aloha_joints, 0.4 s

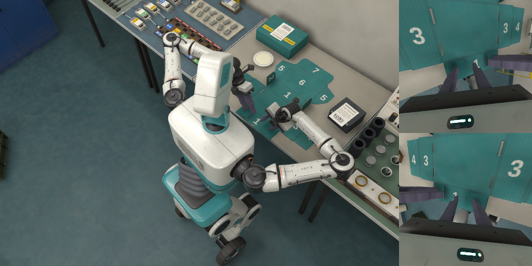R joints 96 37 -97 120 -82 59 -102, 362 -6 33, -2 44 -90, 4 -90 -44, 45. L joints 100 59 -101 128 -78 60 -111, 358 109 33, 2 -44 -90, 5 -90 44, 44. Torso joints 261. Base. Camera -377 -613 1556, 27 44 -86, 77 -63 -9
[1.739, 1.022, -1.764, 2.235, -1.370, 1.045, -1.938, 0.35, 1.683, 0.651, -1.694, 2.098, -1.433, 1.030, -1.774, 0.35, 0.261, 0.000, 0.000, 0.000]

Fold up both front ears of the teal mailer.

[1.895, 1.018, -1.717, 2.214, -1.230, 1.230, -1.928, 0.35, 1.828, 0.658, -1.648, 2.079, -1.278, 1.185, -1.789, 0.36, 0.262, 0.000, 0.000, 0.000]
